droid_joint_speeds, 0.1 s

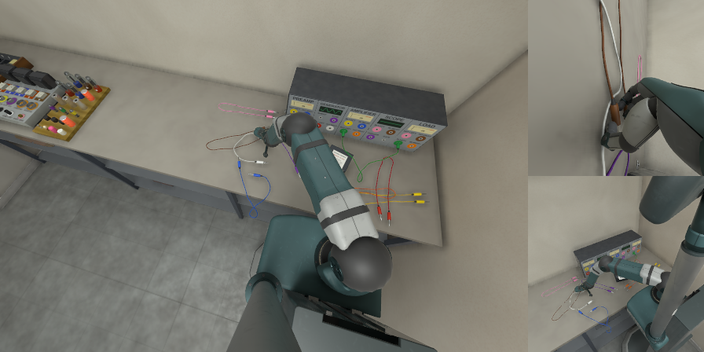R joints -33 83 70 -21 -45, 639 359 850, 48 -20 -85, 38 92 0, 15, tips 17 26 107, 17 68 108, 6 44 74. Torso joints 850. Base. Camera -2 189 1778, 40 11 -91, 26 -96 0

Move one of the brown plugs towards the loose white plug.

[0.00, 0.00, 0.00, 0.00, 0.00, 0.92, 0.000, 0.000, 0.000, 0.000, 0.000, 0.000, 0.000, 0.000, 0.000, 0.000, 0.000, 0.000, 0.00]
